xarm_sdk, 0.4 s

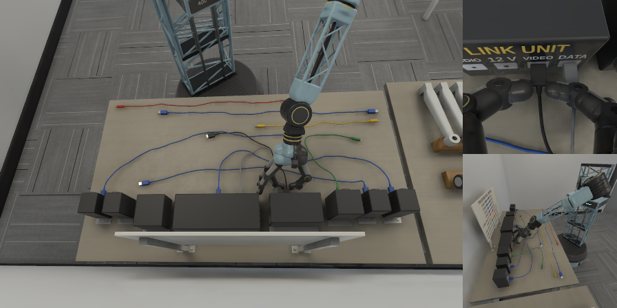R 852 -143 44, 55 -43 -71, -61 -79 0, 12, tips 0 -19 159, 30 94 176, 0 16 162, -30 95 176. Base. Camera 992 -383 976, -36 14 -92, 52 85 -7
arm.set_servo_cartesian([852.0, -142.6, 43.8, 179.7, -44.4, -37.3])
arm.set_gripper_position(65)
arm.move_thumb(0.0, -19.5, 158.6)
arm.move_index(30.3, 94.3, 176.0)
arm.move_middle(0.0, 15.6, 161.6)
arm.move_ring(-30.3, 94.8, 176.3)
base.move(0.0, 0.0, 0.0)

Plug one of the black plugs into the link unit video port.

arm.set_servo_cartesian([851.3, -143.5, 43.5, 179.7, -44.4, -37.3])
arm.set_gripper_position(76)
arm.move_thumb(0.0, -20.5, 158.6)
arm.move_index(30.3, 93.5, 176.7)
arm.move_middle(0.0, 16.5, 161.6)
arm.move_ring(-30.3, 94.6, 176.3)
